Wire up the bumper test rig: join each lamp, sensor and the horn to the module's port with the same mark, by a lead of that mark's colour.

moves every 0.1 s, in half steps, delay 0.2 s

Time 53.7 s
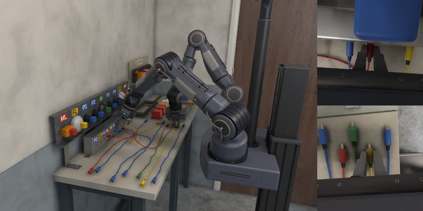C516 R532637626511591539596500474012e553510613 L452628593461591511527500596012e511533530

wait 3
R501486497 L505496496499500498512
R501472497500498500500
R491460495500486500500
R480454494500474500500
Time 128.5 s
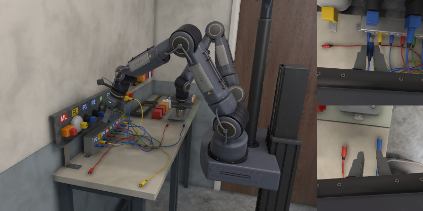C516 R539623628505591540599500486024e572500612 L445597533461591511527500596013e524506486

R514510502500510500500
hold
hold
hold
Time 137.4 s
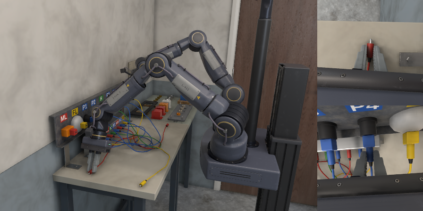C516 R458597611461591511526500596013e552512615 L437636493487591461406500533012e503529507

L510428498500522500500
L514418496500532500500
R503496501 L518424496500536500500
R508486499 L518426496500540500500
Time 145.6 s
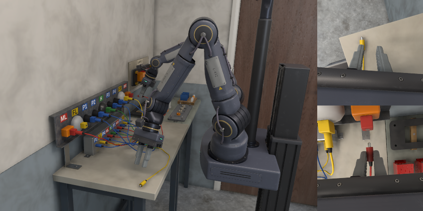C516 R476597647460591511527500596013e568508626 L488623477478591466416500555024e535499485

L511512495500490500500
hold
hold
hold
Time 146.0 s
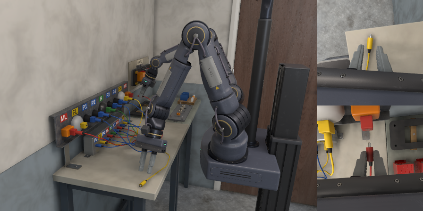C516 R476597647461591511527500596013e568508626 L491626476481591464411500546024e532501489

R484500503 L498508495
R468500508 L495518489
R468500508 L493534485500502500500
R478496505 L496544486
R485496505 L500540491
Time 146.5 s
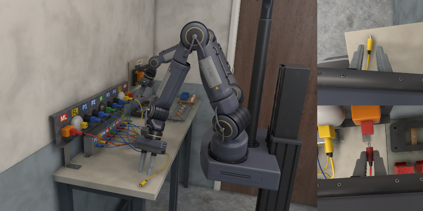C516 R472598648461591511527500596013e564511626 L490629475481591464412500547024e529503492

R485498505 L503526497
R481498506 L503514501
R479500507 L500506500500500500476
R481500506501500502500 L498502501
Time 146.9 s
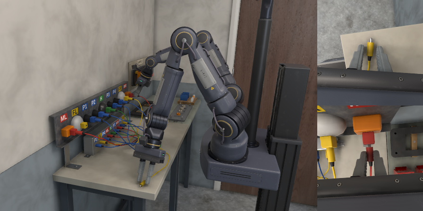C516 R469597649461592511527500596013e561512627 L490636473481591464412500547024e522508499

L500500500
R495500502
R504500500
R506500499
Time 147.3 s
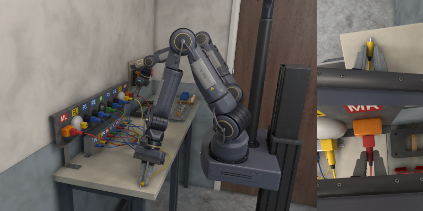C516 R468597649462592510527500596013e561513627 L490637474481591464412500547013e522508500

hold
hold
hold
R504498498500500500511 L502488499
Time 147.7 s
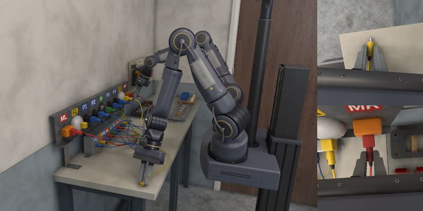C516 R468597649461591511527500596013e562512627 L489637474481591464412500547013e522508500

L500472500500502500500
L494446505500512500500
L485426511500524500500
L476416515500532500500
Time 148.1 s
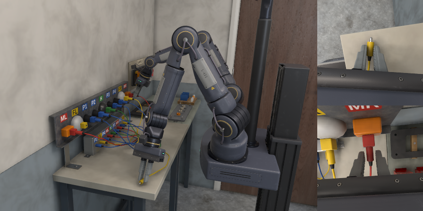C516 R469597649461591511527500596024e562512627 L489631474480591465414500550013e527504493

R502496499 L471414518500536500500
R507488497 L470418520500540500500
R517474494 L469426523500540500500
R541458488 L466434526500540500500
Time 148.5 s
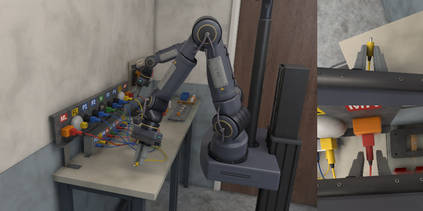C516 R469597649461591511527500596024e563512627 L483614478472591471429500570013e543497476

R563452483 L465442529500540500500
R584460478 L462450532500540500500
R600474473500500500536 L459454536500540500500
R608484472 L458462538500538500500
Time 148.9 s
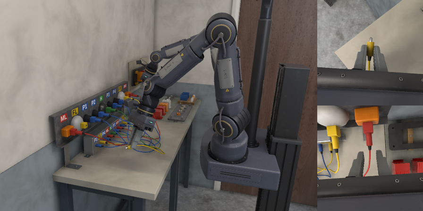C516 R481588646460591511527500596024e575505623 L475601484465591480452500588013e550496470

R605484471 L459468540501538502500
R598472474 L454474545501540502500
R578460478 L454478545500540500500
R539458489 L452482550500540500500
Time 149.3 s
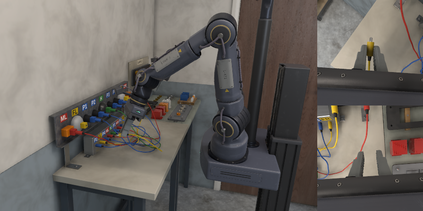C516 R502584640460591511527500596038e595498617 L466594493460591491478500597013e548497470

R502464499 L449488553501540502500
R486480504 L444502560501540502500
L438510563500540500500
L432518554500532500500
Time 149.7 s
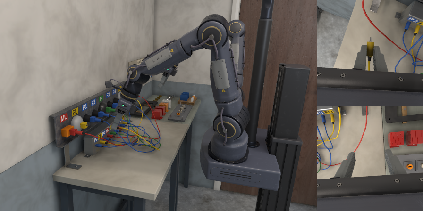C516 R506577639460591511527500596060e600497614 L455592504459591503506500600013e540499474

L430520540501526502500
L445518524501516502500
L465510511501508502500
L485502505
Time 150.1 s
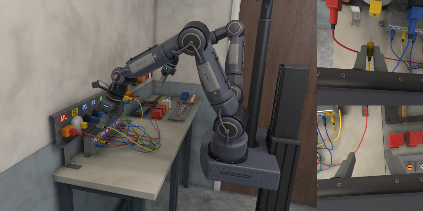C516 R505577639461591511527500596060e600497614 L442597513461592510525500597013e527504478

L496500500500502500500
L502498499
hold
hold
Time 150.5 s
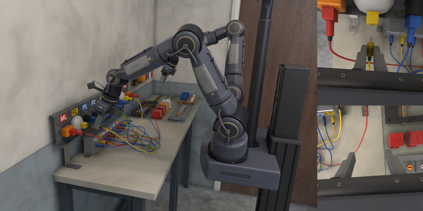C516 R505577639461591511527500596060e600497614 L439597514461591511527500596013e525506479

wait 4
L486498502
L470500507
L468500508
L478498505
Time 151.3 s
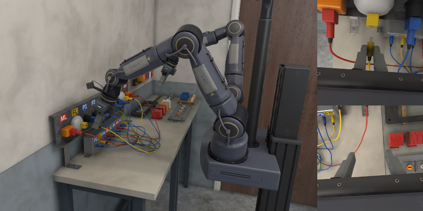C516 R505577639461591511527500596060e600497614 L436597515461592511527500596013e523507480

L484498503
L484498503
L480498504
L476500506
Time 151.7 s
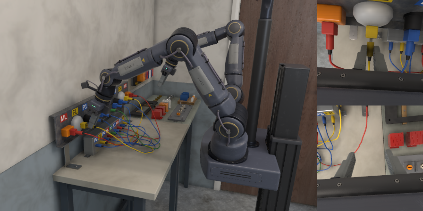C516 R505577639460591511527500596060e600497614 L433597516462592511527500596013e520509481

L478500505
hold
L494500501
L504500498
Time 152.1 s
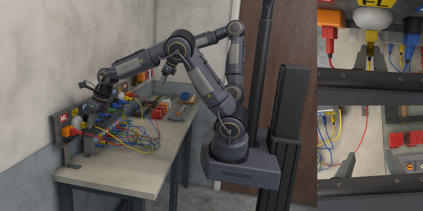C516 R506577639460591511527500596060e600497615 L431597516463592510527500596013e518510482

L505500498
hold
hold
L504498498500500500511
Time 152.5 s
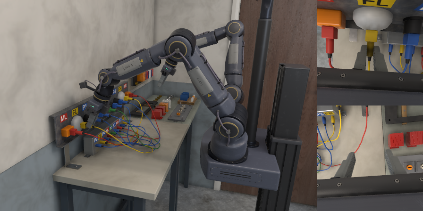C516 R505577639461591511527500596060e600497615 L431597516461591511527500596013e519509481

hold
hold
hold
hold
hold
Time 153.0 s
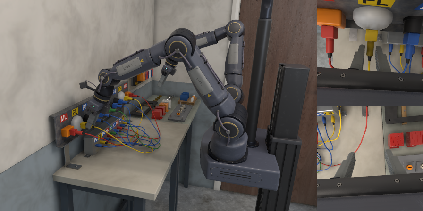C516 R505577639461591511527500596060e600497614 L432597516461591511527500596024e519509481

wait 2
L504498498
L510488498
L519474494
L541458488
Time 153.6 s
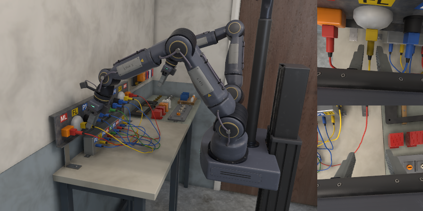C516 R505577639461591511527500596060e600497614 L432596516461591511527500596024e520509481

L563452483
L586460477
L600476473500500500536
L607484470
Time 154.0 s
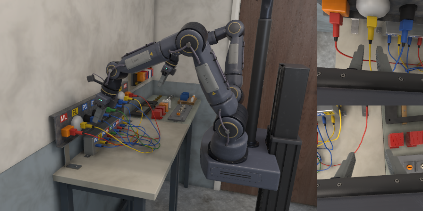C516 R505577639461591511527500596060e600497614 L444588512461591511527500596024e532502476

L607484470
L598472474
L580460478
L539458489
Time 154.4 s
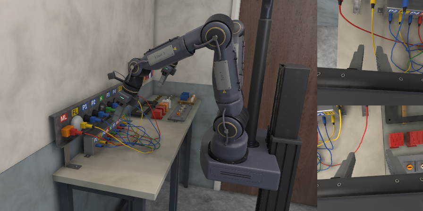C516 R505577639461591511527500596060e600497614 L465584507460591511527500596033e551497466

L500466500
L487480506
L495492502
hold
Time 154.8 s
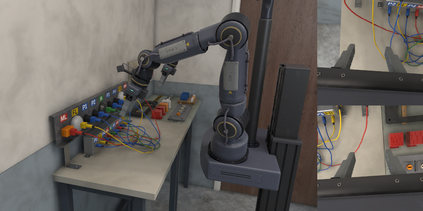C516 R505577639461591511527500596060e600497615 L469577506461591511527500596060e556497463

hold
hold
hold
hold
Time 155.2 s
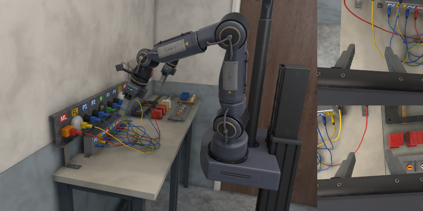C516 R505577639461591511527500596060e600497615 L469577506461591511527500596060e556497463

hold
hold
hold
hold
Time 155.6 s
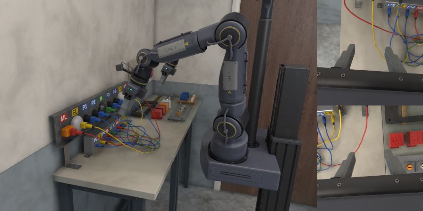C516 R505577639461591511527500596060e600497615 L469577506461591511527500596060e556497463

hold
hold
hold
hold
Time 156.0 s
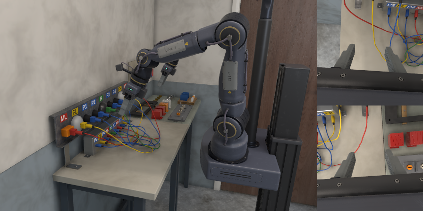C516 R505577639461591511527500596060e600497615 L469577506461591511527500596060e556497463

done
